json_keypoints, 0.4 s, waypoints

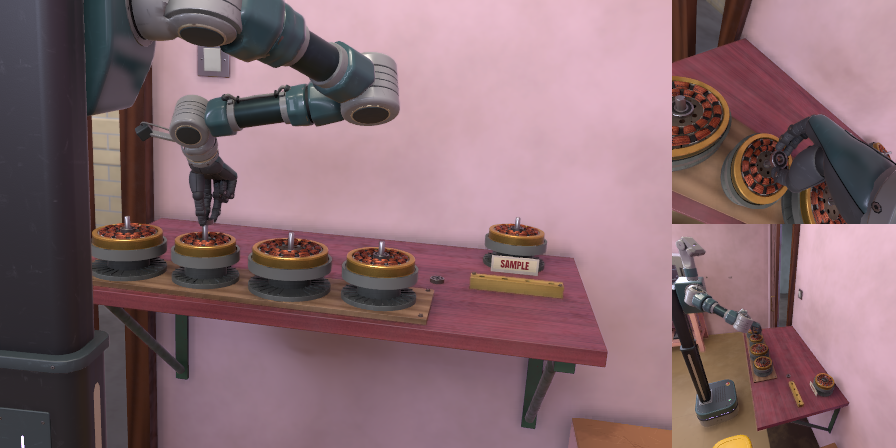R 453 -51 138, 0 0 -100, 100 -9 0, 23, tips 14 27 125, 24 64 126, 6 64 126, -10 43 56, -22 42 51. Base. Camera -906 -456 478, 97 11 -24, 12 -99 4
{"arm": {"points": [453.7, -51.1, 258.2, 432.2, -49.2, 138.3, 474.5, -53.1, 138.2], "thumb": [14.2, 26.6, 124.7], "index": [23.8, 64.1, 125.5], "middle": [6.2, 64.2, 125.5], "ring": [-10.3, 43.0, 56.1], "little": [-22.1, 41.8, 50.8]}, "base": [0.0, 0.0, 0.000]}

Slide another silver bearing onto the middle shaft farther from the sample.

{"arm": {"points": [452.7, -51.9, 251.9, 439.0, -49.4, 131.9, 467.1, -51.9, 132.0], "thumb": [15.0, 39.6, 121.7], "index": [22.8, 57.4, 123.7], "middle": [5.7, 58.6, 123.3], "ring": [-10.6, 42.4, 55.9], "little": [-21.7, 41.9, 50.7]}, "base": [0.5, 0.4, 0.000]}
